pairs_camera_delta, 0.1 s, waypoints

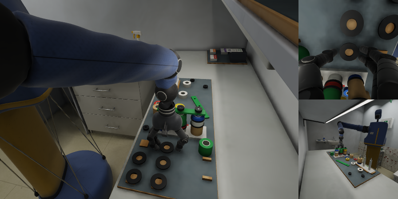R 75 190 719, 7 83 56, -96 -8 25, 63, tips 0 -44 176, 15 42 178, -15 42 178. Camera 600, -8 -82 -56

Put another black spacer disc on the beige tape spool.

position x=+0 y=+1 z=+1 rotation rx=-0.1 ry=-0.1 rz=+0.1 grip=+1 thumb thumb_x=+0 thumb_y=-1 thumb_z=+0 index index_x=+0 index_y=+1 index_z=+0 middle middle_x=+0 middle_y=+1 middle_z=+0
